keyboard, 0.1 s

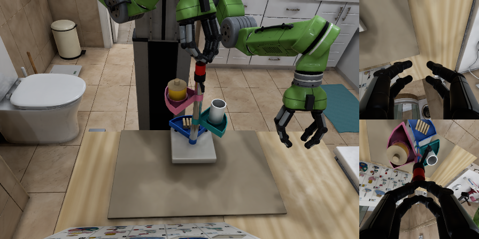R 82 302 555, 27 89 -37, 87 -7 48, 0, tips 18 -5 146, 18 6 147, -18 4 146, -18 -7 146. L 336 450 424, 11 94 -32, 97 -17 -15, 29, tips 18 23 147, 18 -22 146, -18 -22 147, -18 23 147. Base. Camera 1497, 5 68 73, 100 -7 0

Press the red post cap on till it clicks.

R> r1
